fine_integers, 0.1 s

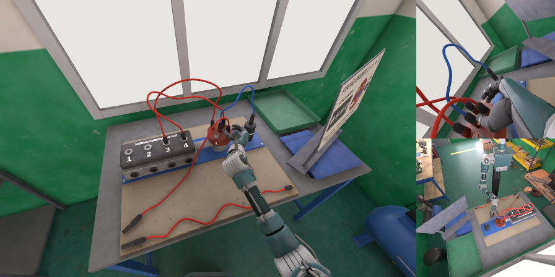R 657 -103 165, 85 45 -27, 45 -89 -6, 31, tips 15 24 124, 24 70 125, 6 70 125, -10 41 65, -22 39 58. Base. Camera 132 -3 681, 67 0 -74, -1 -100 0
65732,-10325,16477,-22223,-4789,-16614,3140,1486,2357,12430,2384,7010,12481,647,6983,12482,-980,4058,6489,-2160,3948,5777,0,0,0

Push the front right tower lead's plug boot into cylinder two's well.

64438,-11061,17553,-22233,-4789,-16616,3131,1461,2329,12430,2353,7050,12527,644,6991,12479,-982,4065,6564,-2157,3948,5954,-2,-2,-2
